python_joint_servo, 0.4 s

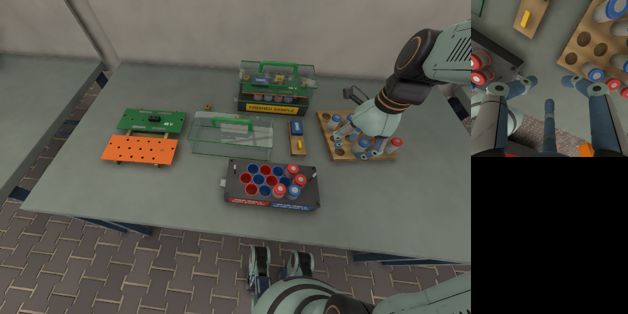R joints 10 1 111 3 58 72, 375 -65 983, -1 1 -100, 11 -99 -1, 46, tips 0 -31 147, 26 15 147, -27 16 147. Torso joints 184. Base. Camera 45 218 1417, 50 6 -86, 12 -99 0
arm.servo_j([0.180, 0.009, 1.946, 0.048, 1.016, 1.262])
arm.gripper.move(0.046)
arm.move_thumb(0.000, -0.031, 0.147)
arm.move_index(0.026, 0.015, 0.147)
arm.move_middle(-0.027, 0.016, 0.147)
torso.move(0.184)
base.move(0.000, 0.000, 0.000)

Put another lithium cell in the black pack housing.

arm.servo_j([0.326, 0.205, 1.713, 0.067, 1.052, 1.070])
